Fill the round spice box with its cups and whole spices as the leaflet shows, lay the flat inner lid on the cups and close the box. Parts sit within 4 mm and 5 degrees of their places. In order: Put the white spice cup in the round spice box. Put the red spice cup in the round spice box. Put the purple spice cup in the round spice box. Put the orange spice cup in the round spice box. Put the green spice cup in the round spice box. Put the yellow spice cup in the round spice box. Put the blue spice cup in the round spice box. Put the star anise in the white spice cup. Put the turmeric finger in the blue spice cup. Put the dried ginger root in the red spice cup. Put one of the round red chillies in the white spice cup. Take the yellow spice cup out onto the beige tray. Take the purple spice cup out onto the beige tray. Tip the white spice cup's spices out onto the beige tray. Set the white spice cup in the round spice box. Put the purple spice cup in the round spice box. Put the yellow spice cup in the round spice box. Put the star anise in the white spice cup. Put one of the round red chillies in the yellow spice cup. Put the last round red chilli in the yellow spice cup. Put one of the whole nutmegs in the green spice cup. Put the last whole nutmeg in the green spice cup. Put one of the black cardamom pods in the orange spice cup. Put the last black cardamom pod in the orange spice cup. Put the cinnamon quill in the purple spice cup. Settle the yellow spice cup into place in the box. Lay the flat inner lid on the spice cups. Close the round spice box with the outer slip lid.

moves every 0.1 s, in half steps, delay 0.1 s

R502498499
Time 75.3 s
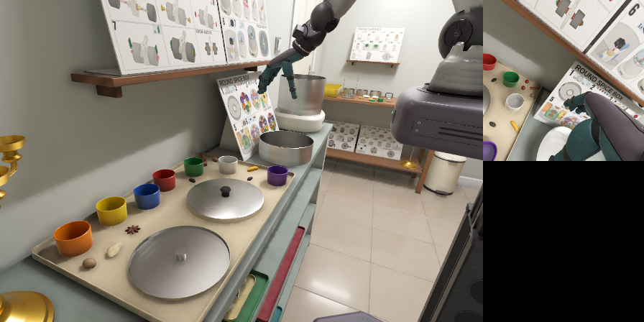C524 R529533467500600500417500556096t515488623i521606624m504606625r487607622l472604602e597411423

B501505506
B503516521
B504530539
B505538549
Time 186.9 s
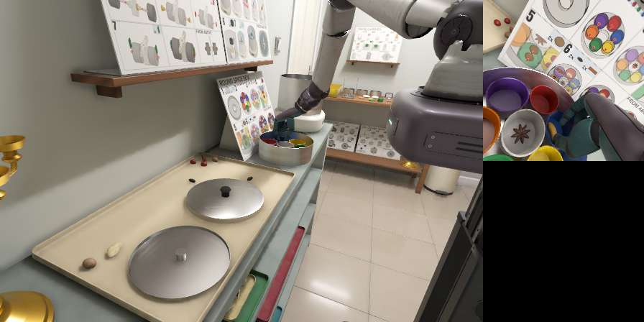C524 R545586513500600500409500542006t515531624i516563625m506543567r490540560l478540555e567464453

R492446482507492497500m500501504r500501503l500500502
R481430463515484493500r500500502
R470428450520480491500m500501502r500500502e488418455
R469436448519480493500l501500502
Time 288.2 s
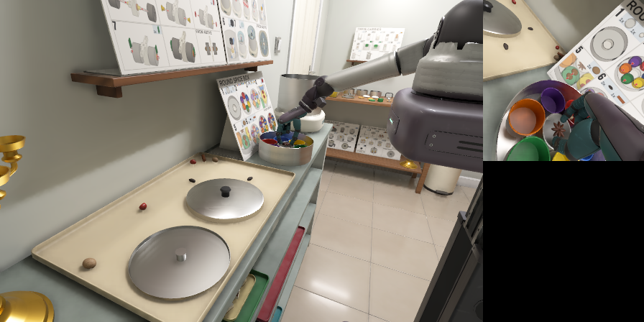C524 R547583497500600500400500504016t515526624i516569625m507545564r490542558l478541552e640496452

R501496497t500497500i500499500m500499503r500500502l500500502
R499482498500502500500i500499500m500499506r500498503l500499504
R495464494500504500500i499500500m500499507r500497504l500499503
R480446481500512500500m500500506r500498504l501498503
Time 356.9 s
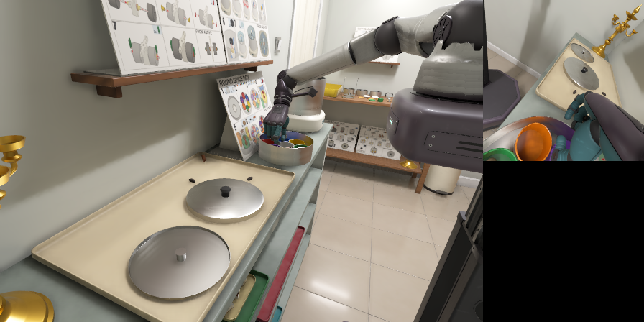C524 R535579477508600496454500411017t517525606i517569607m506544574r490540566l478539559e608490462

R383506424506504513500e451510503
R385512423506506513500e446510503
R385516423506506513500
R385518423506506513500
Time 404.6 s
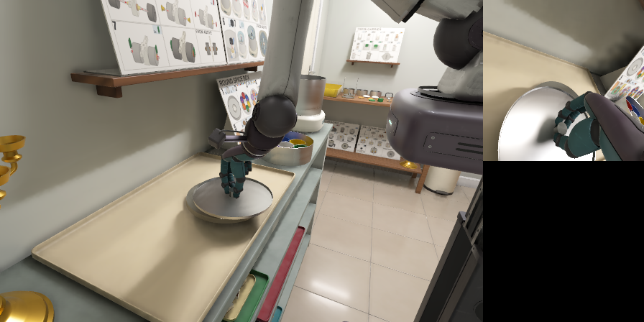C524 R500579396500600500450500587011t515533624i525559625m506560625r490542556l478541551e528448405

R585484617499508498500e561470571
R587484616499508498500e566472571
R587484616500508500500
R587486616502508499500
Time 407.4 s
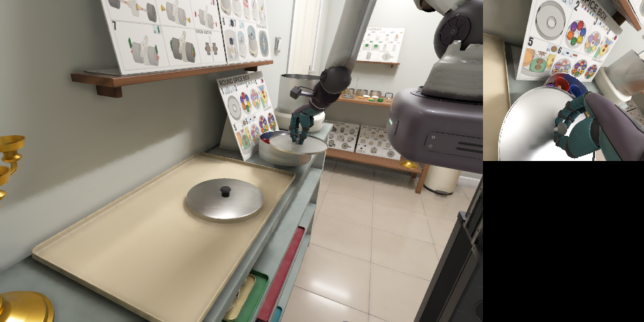C524 R551570466500600500466500594011t515533624i525559625m506560625r490543556l478542551e577432436

R488498598
R488498607
R487498610
R488504603
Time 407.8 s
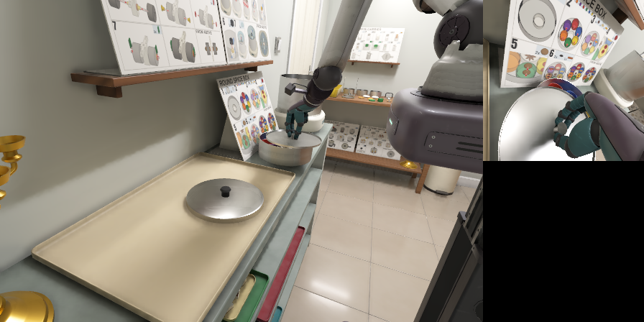C524 R549570480500600499466501594011t515533624i525559625m506560625r490543556l478542551e578433438

R489512591
R494522562
R497530532
R501530511
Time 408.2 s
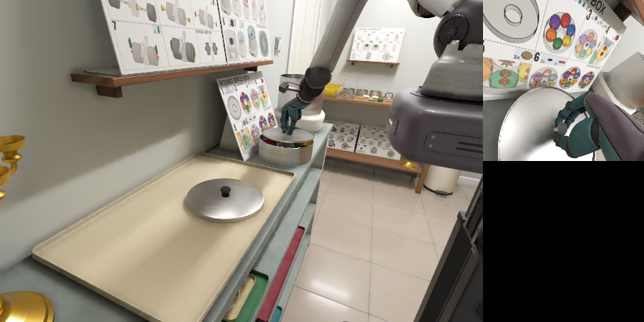C524 R547572496500600499466501594011t515533624i525559625m506560625r490543556l478542551e577439443

R501528502
R500528500
R501532497
R501532497
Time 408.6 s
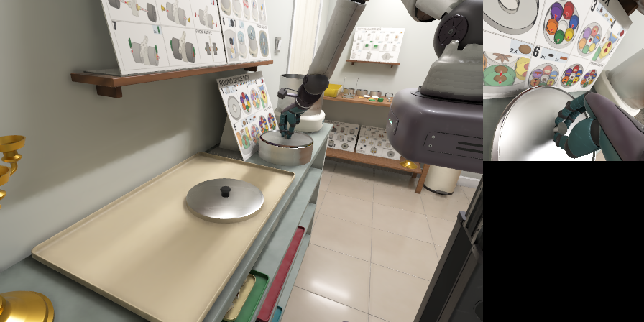C524 R547577497500600499466501594011t515533624i525559625m506560625r490543556l478542551e577443446

R501526497
R501516497
hold
hold
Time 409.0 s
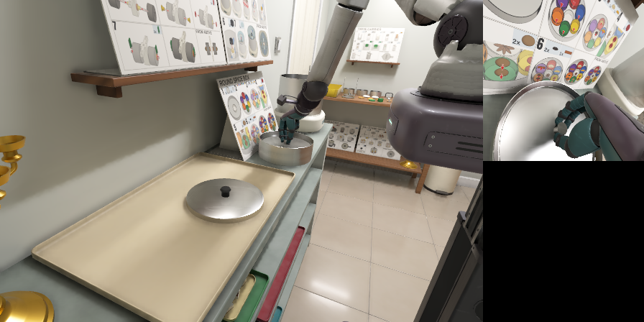C524 R547582497500600499466501594011t515533624i525559625m506560625r490543556l478542551e577447449

hold
Rt501515495i497492497m500493497
Rt500505499i499497499m500497499
Rt500499500i500501500m500501500
Rt500497500i501503500m500503500
Rt500495500i500505500m500505500
Rt500492500i500510500m500509500r500498504l500499504
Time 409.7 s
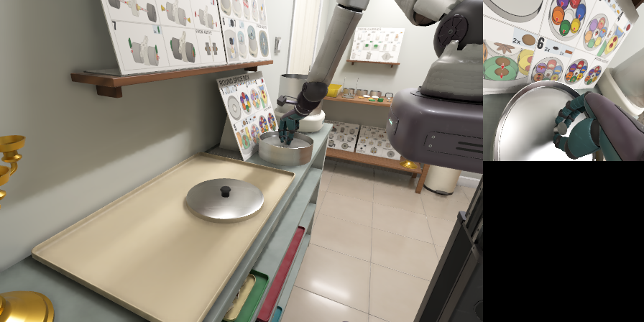C524 R547582497500600500466500594016t515530624i525561625m506562625r490543556l478542551e577448449

Ri500510500r500499504l500499503
Ri499509500m500504500r500498507l501498506
Ri499506500r500500504l501499503
Ri499500500r500500504l500500503
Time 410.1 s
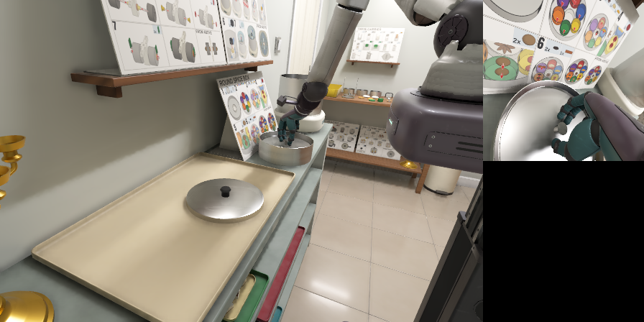C524 R547582497500600499466500594033t515523624i524572625m506570625r490541561l478540556e577448449

R500496496t501500500i500497500r500500502l500500502
R495480489t501503500i500499500r500499503l501499503
R486464475t501509499i500498500m500496499r500499501l501499501
R468458446t501515497i499495499m500493498r500500497l501500497e468456460
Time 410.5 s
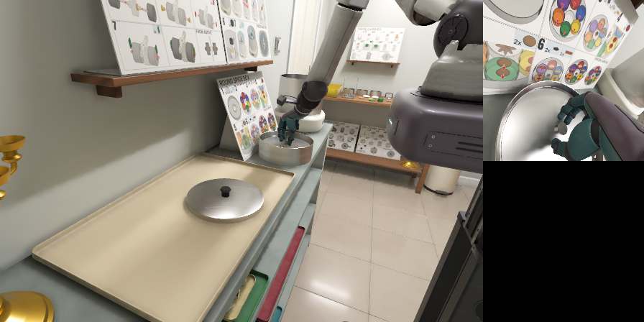C524 R546581497500600499466500594031t515525624i524571625m506570625r490541565l479539559e577447448

R450462415t500498500i500498500m501500500r500500501l500500501e448456449
R434472392l500500501e428462441
R427480382r500500502e420468436
R426488378r500500501e416478433
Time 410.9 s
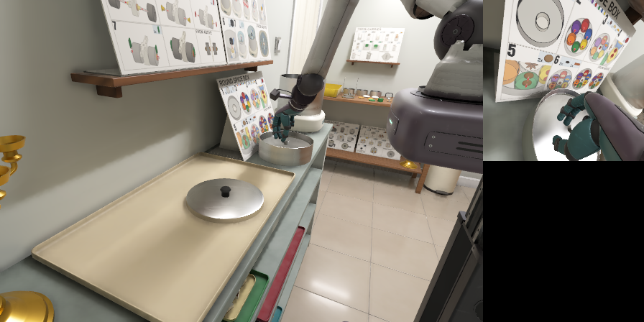C524 R538575484500600500466500594027t515526624i524569625m507568625r490540566l478539559e570440441

R428492377e418484432
R428498377e417490430
R428502377e421496429
R428506377e422502428
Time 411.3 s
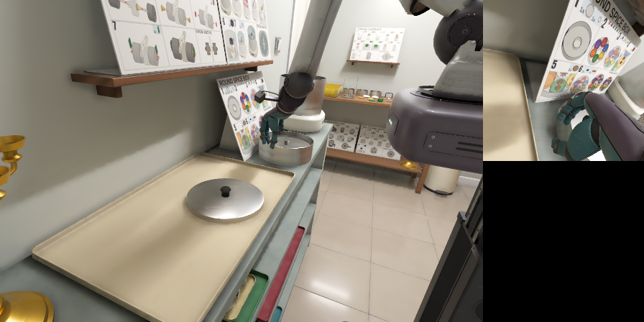C524 R525574464500600500466500594030t515524624i524569625m507569625r490540566l478539559e556437430

R429508376e426506426
R429508376e430508425
R431508375e433510423
R431508375e440512422
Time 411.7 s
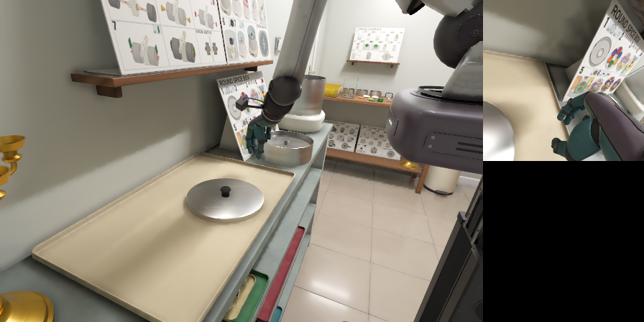C524 R513575444500600500466500594030t515524624i524569625m507569625r490540566l478539559e544437419

R431508375e444514422
R432506377e450516426
R433506379e456516430
R442504395e464516442
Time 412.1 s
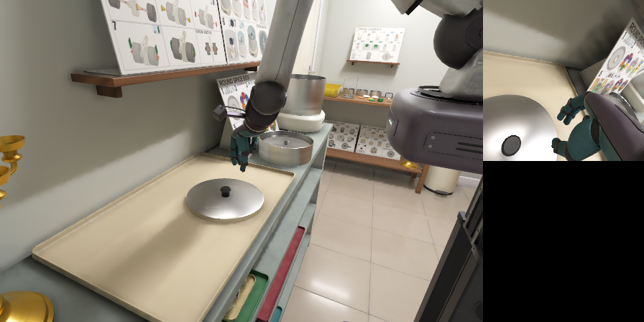C524 R501577424500600500466500594030t515524624i524569625m507569625r490540566l478539559e534439406

R454504415
R473502446
hold
hold
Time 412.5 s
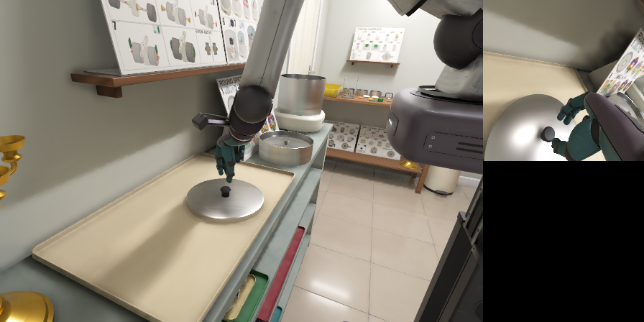C524 R493578411500600500466500594030t515524624i524569625m507569625r490540566l478539559e529442398

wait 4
R502498504
R503498505
hold
hold
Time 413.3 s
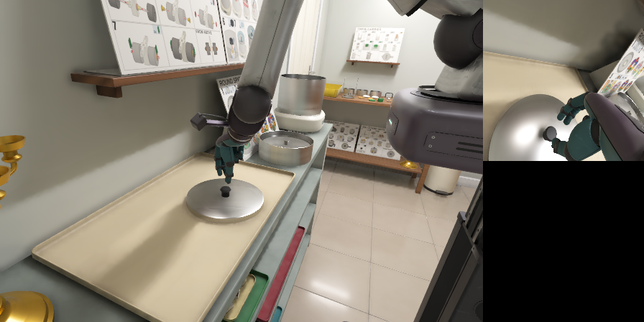C524 R493578410500600500466500594030t515524624i524569625m507569625r490540566l478539559e529442397

hold
hold
R504520500t500495500i500505500m500505500
R504540500
R504552500
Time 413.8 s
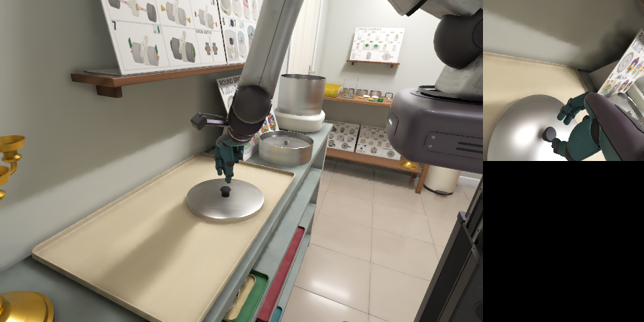C524 R493578411500600500466500594031t515524624i524570625m507570625r490540566l478539559e529442397

R503548501
R504540500
R504530500
R503520501
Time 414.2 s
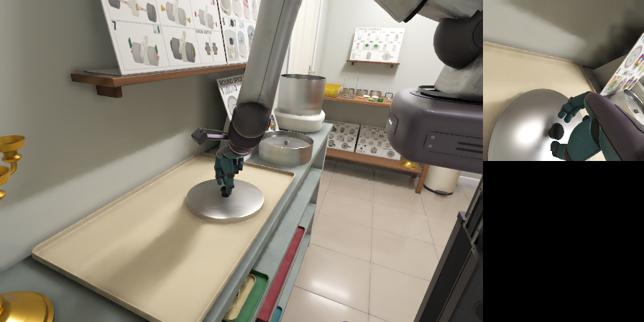C524 R493586411500600500466500594039t515519624i524574625m507574625r490540566l478539559e524449398

hold
hold
hold
hold
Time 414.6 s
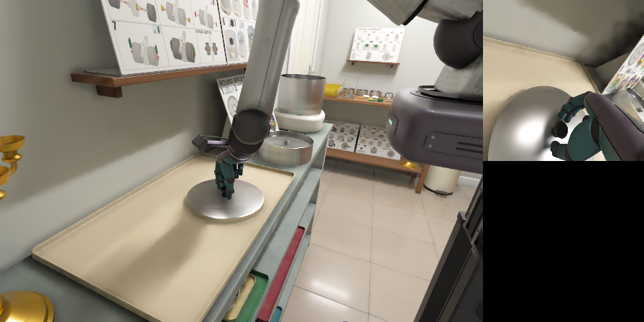C524 R493589411500600500466500594040t515519624i524574625m507574625r490540566l478539559e523452398

Rt500512500i500488500m500488500
hold
Rt500512500i500488500m499488500
Rt500500499i500499500m499500500
Rt501509497i499496498m499497498r500500499l501500499
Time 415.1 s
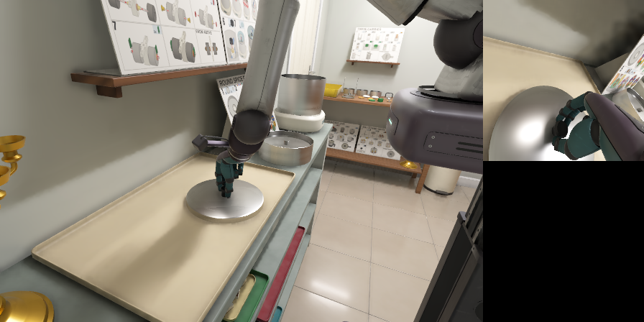C524 R493589411500600500466500594021t515528625i524564626m506564626r490540566l478539559e523452398

Rt502520493i498491496m500492495r500500497l501500497
Rt503527490i498487495m500488494
Rt502525491r500500497
R506488504t502525491i498486496m499488496r500500497l501501497
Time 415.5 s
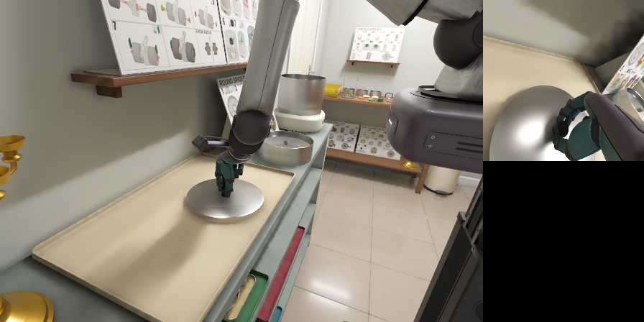C524 R494589411500600500466500594019t515530623i524564625m506563624r490540563l479539557e523452398

R513472509m499488495
R531458528r500500497
R556452554r500501497l500500498
R580454578
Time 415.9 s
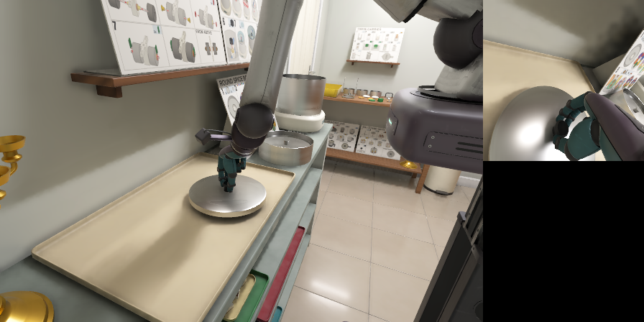C524 R496585413500600500466500594018t515530624i524563625m506563625r490540560l479540554e525449399

R596458592
R604458600r500501498l500501498
R606458601
R606458601e580456569
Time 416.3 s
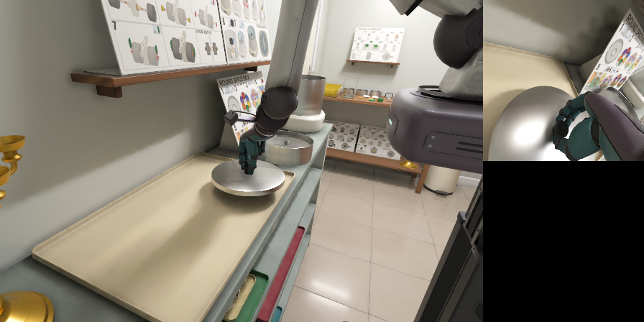C524 R511578427500600500466500594018t515530624i524563625m506563625r490541558l479540552e533440406

R607456598r499501499l500501499e588458567
R607458598e594460565
R608460600e598462560
R608466600e602468558
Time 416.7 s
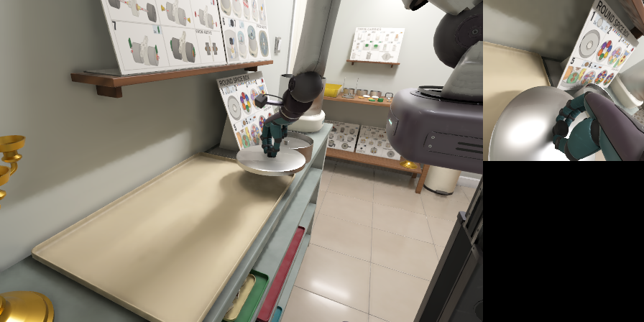C524 R528571444500600500466500594018t515530624i524563625m506563625r490542556l478541551e547433417

R609470602e606474557
R601474594e602482550
R588480580e587486539
R562486557502500499500e563492526
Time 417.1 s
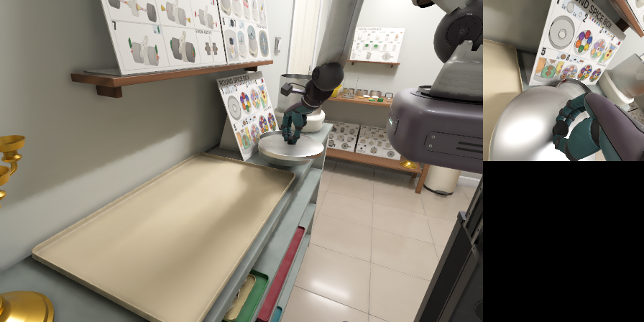C524 R545567460500600499466500594018t515530624i524563625m506563625r490542556l478541551e564428427

R537492532
hold
hold
hold
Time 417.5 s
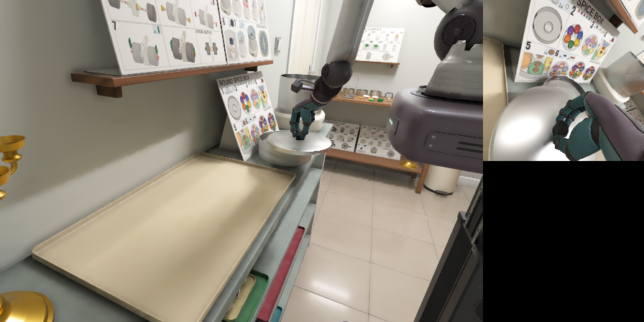C524 R551566465500600500466500594018t515530624i524563625m506563625r490542556l478541551e572427430

hold
hold
R501498497
R500498496
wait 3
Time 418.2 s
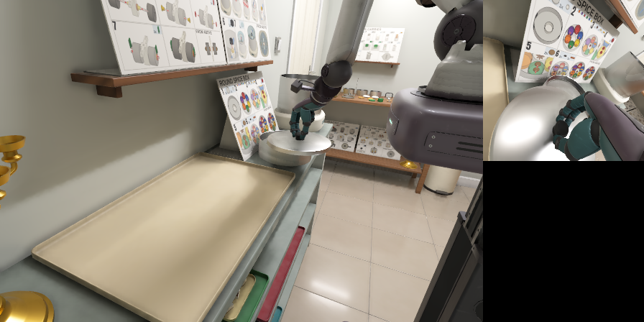C524 R551566465500600500466500594018t515530624i524563625m506563625r490542556l478541551e572427430

hold
R498498523t502525491i497486495m500489496r500501499
R494498549
R491498579
R487498596
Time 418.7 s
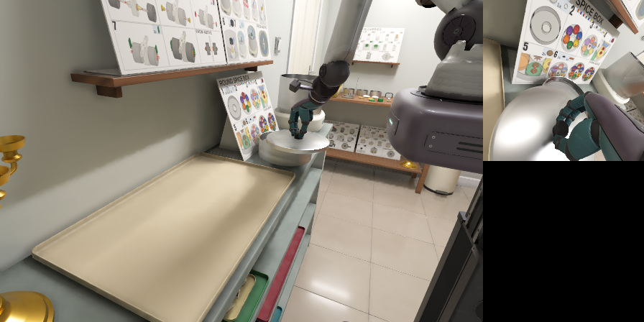C524 R550566470500600500466500594019t515530624i523563625m506563625r490543556l478542551e572428431

R486496608
R487496610
R487502605
R488510594
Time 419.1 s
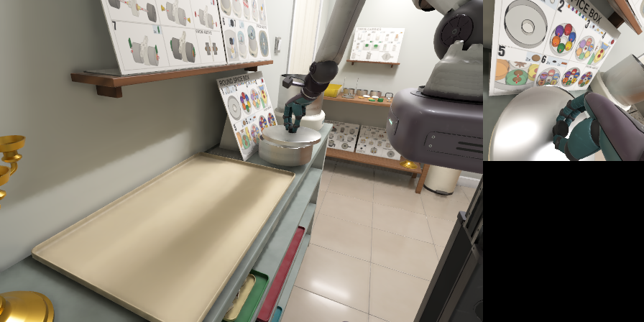C524 R548566487500600500465500594019t515530624i523563625m506563625r490543556l478542551e574431435

R493522565
R496528535
R499530512
R501526502
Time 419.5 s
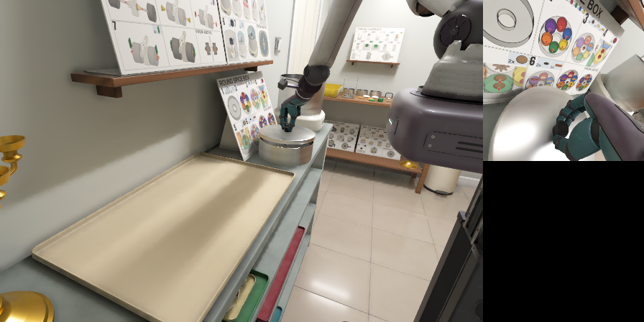C524 R546570498501600500465501594019t515530624i523563625m506563625r490543556l478542551e574437440

R502522499
R501520497
R501520497
R501518497
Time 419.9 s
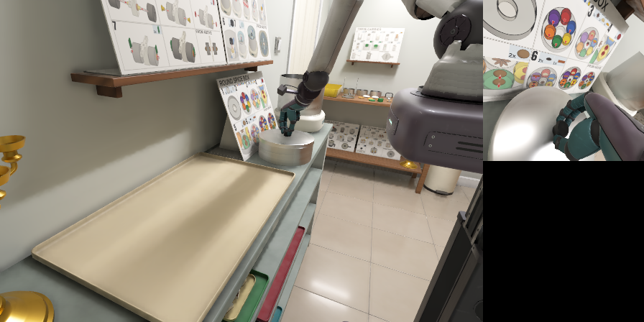C524 R546574498500600500466500594019t515530624i523563625m506563625r490543556l478542551e573440443

R502512499
R502506499
hold
hold
Rt501519494i499490497m500492497
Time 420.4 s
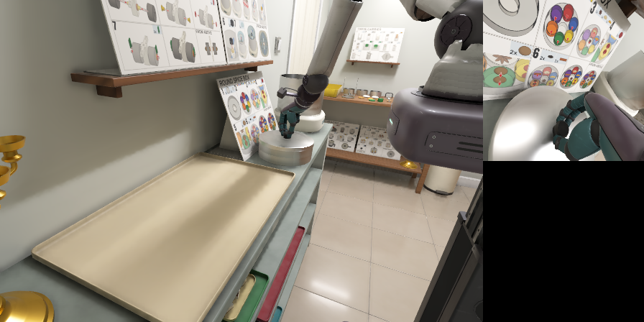C524 R546576498500600500466500594019t515529624i523563625m506562625r490543556l478542551e573442444

Rt500507498i500496499m500497499
Rt500499500i500501500m500501500
Rt500497500i499504500m500503500
Rt500496500i499506500m500506500
R501500497t500494500i500508500m500508500r500498504l500499503
Rt501494500r500499504
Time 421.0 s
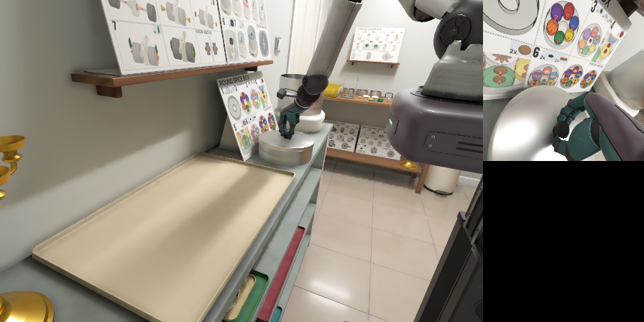C524 R546576498500600500466500594027t514525624i523567625m506567625r490543556l478542551e573443444

Rt501497500i501505500r500498507l501498506
R501496497t500500501i501503500r500500504l501499503
R505482496r500500504l500500502
R511464490t500502500i500502500r500499504l500500504
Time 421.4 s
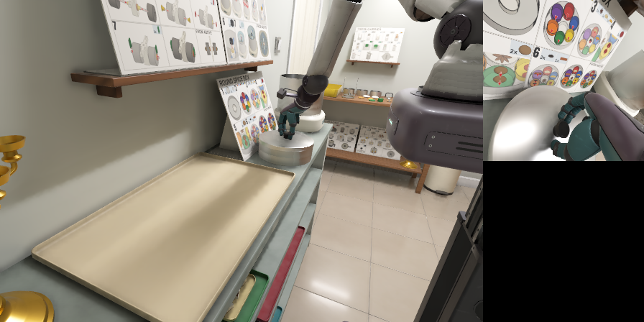C524 R546576498500600500466500594036t515521624i524573625m506572625r490541562l479539556e573443444

R529450471t501508499i499497500m500497500r500499502l500500503
R547442454t500501500i500498501m501500501r500500502l501499503
R563440436t500499500i500498500r500500501
R571436430m500501500
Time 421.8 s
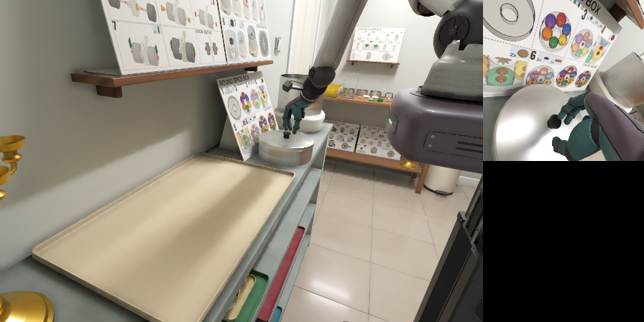C524 R551569493500600500466500594031t515526624i524572626m506571625r490541565l479539559e576436440

R572434427
R570436428t500499500
R559446437
R548458451
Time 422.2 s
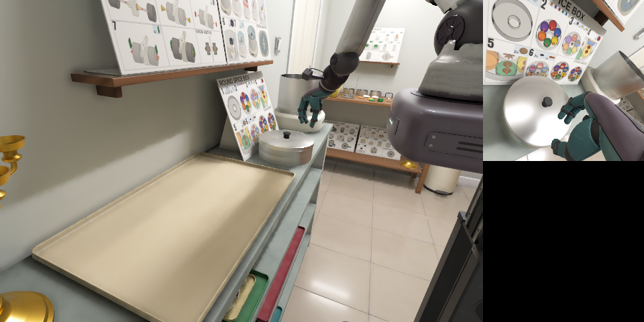C524 R562558482500600501466500594033t515523624i524572625m506571625r490540566l479539560e587425432

R530474469
hold
hold
hold
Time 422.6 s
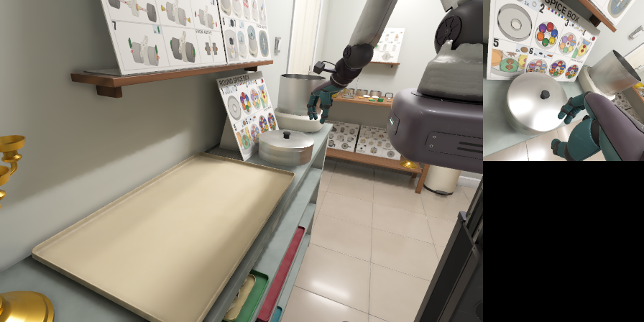C524 R567554477500600500466500594034t515523624i524572625m506571625r490540566l479539560e592419426

hold
hold
hold
hold
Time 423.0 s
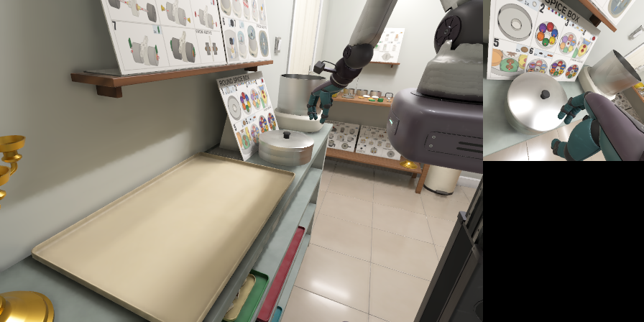C524 R567554477500600500466500594034t515523624i524572625m506571625r490540566l479539560e592419426

hold
hold
hold
